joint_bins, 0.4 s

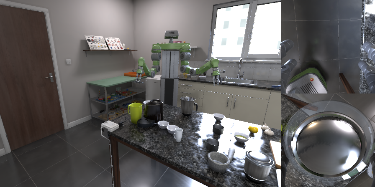R joints 21 0 59 75 117 151 -93, 543 -370 292, 32 -12 -94, -94 -18 -30, 126, tips 18 -77 145, 18 80 143, -18 80 143, -18 -78 144. L joints 39 2 67 55 128 137 -120, 491 522 278, 23 18 -95, 85 -51 11, 112, tips 18 64 147, 18 -64 146, -18 -64 146, -18 64 146. Torso joints 741. Base. Camera 2205 -19 628, -94 -18 -27, -19 98 -1

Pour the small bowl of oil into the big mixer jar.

128 128 128 128 128 128 128 254 128 128 128 128 128 129 128 128 129 128 127 129 128 128 128 128 128 128 128 227 128 128 128 128 128 128 128 128 128 128 128 128 128 152 218 101
